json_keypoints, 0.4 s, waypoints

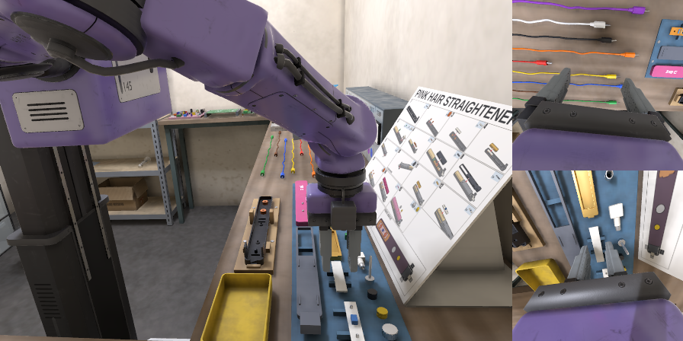R 494 -208 42, 0 0 -100, 100 -2 0, 30. L 456 385 121, 16 -2 -99, -15 -99 0, 94. Base. Camera 423 -661 348, -10 94 -32, 99 9 -7
{"right": {"points": [493.1, -208.2, 161.8, 468.7, -207.3, 41.7, 518.5, -208.3, 41.9]}, "left": {"points": [436.8, 388.0, 239.3, 447.1, 329.1, 120.7, 464.4, 441.8, 121.0]}, "base": [0.0, 0.0, 0.000]}

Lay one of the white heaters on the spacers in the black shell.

{"right": {"points": [492.2, -206.9, 144.5, 468.0, -207.0, 24.4, 517.7, -208.0, 24.6]}, "left": {"points": [436.9, 388.1, 239.2, 447.2, 329.2, 120.5, 464.5, 441.9, 120.9]}}
